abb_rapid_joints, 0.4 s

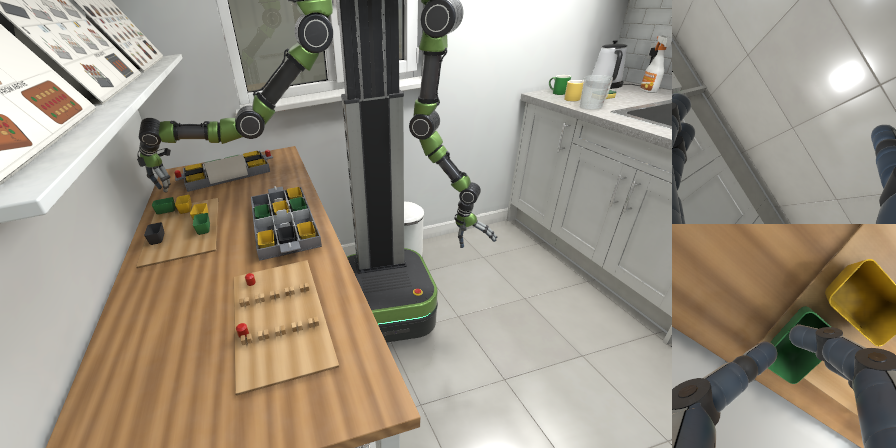R joints 84 40 59 -28 -70 -136, 100 -889 965, -1 1 -100, 59 81 0, 22, tips 0 -14 146, 12 13 147, -12 37 147. L joints 54 -14 56 0 -52 1, 196 382 551, 29 41 -86, -50 -71 -50, 126, tips 0 75 145, 12 -74 147, -12 -74 147. Torso joints 690. Base. Camera 1485 -276 1539, -85 3 -53, 10 99 -10
T_ROB_R: MoveAbsJ [84.1,40.2,59.4,-27.6,-70.4,-135.5], vmax, fine, tool0;
T_ROB_R: g_MoveTo 22.0;
T_ROB_R: Set_thumb [0.0,-14.0,145.7];
T_ROB_R: Set_index [11.5,12.8,146.9];
T_ROB_R: Set_middle [-11.5,37.5,146.7];
T_ROB_L: MoveAbsJ [54.4,-13.7,55.6,0.1,-51.8,0.5], vmax, fine, tool0;
T_ROB_L: g_MoveTo 126.1;
T_ROB_L: Set_thumb [0.0,75.2,145.4];
T_ROB_L: Set_index [11.5,-74.1,146.5];
T_ROB_L: Set_middle [-11.5,-74.1,146.5];
Set_torso [690.0];
Set_base [0.0,0.0,0.0];

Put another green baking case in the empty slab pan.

T_ROB_R: MoveAbsJ [83.7,47.2,43.5,-29.6,-62.3,-130.3], vmax, fine, tool0;
T_ROB_R: g_MoveTo 21.9;
T_ROB_R: Set_thumb [0.0,-14.5,145.9];
T_ROB_R: Set_index [11.5,12.7,147.0];
T_ROB_R: Set_middle [-11.5,37.8,146.8];
T_ROB_L: MoveAbsJ [54.4,-13.6,55.5,0.1,-51.9,0.5], vmax, fine, tool0;
